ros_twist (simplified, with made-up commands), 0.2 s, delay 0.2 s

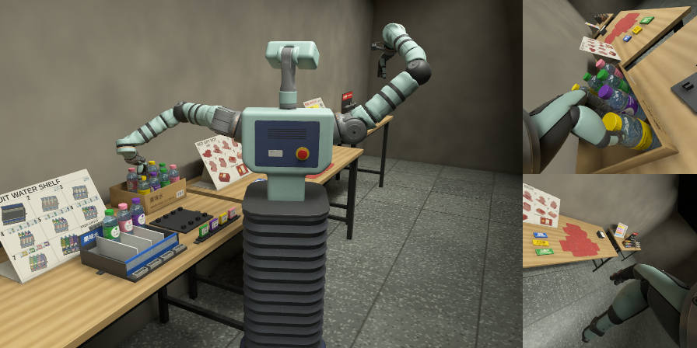R 383 -409 611, 0 0 -100, 100 0 0, 81, tips 13 -10 103, 18 89 104, 3 90 105. L 247 658 149, 0 1 -100, -99 17 0, 21, tips 13 -20 105, 18 -55 105, 4 -53 106. Base. Camera -1565 -8 759, 95 6 -30, 7 -100 0

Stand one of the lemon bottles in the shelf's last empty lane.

right_twist: {linear: {x: 0.000, y: 0.003, z: 0.001}, angular: {x: 0.00, y: 0.00, z: 0.00}}
right_gripper: {position: 0.081}
right_thumb: {thumb_x: 0.000, thumb_y: 0.000, thumb_z: 0.000}
right_index: {index_x: 0.000, index_y: 0.000, index_z: 0.000}
right_middle: {middle_x: 0.000, middle_y: 0.000, middle_z: 0.000}
left_twist: {linear: {x: 0.000, y: 0.003, z: 0.177}, angular: {x: -0.01, y: 0.00, z: 0.22}}
left_gripper: {position: 0.007}
left_thumb: {thumb_x: 0.000, thumb_y: 0.000, thumb_z: 0.000}
left_index: {index_x: 0.000, index_y: 0.000, index_z: 0.000}
left_middle: {middle_x: 0.000, middle_y: 0.000, middle_z: 0.000}
cmd_vel: {linear: {x: 0.000, y: 0.000}, angular: {z: 0.00}}
